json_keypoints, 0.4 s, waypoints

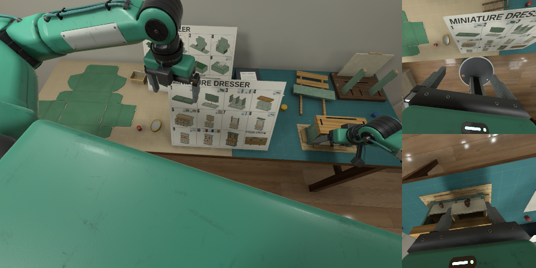R 583 -371 87, 31 7 -95, -25 97 -1, 76. L 424 200 342, 0 0 -100, 0 -100 0, 110. Base. Camera 117 20 751, 44 15 -89, 32 -95 0
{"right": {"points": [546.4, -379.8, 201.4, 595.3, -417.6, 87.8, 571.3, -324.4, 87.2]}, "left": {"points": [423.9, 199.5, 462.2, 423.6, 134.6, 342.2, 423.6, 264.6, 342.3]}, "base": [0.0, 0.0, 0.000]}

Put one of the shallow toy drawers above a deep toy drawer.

{"right": {"points": [545.6, -380.6, 202.0, 597.0, -424.8, 88.7, 569.7, -318.1, 88.2]}, "left": {"points": [423.1, 199.4, 462.6, 422.9, 134.4, 342.6, 422.9, 264.4, 342.6]}, "base": [-0.1, 0.2, 0.000]}
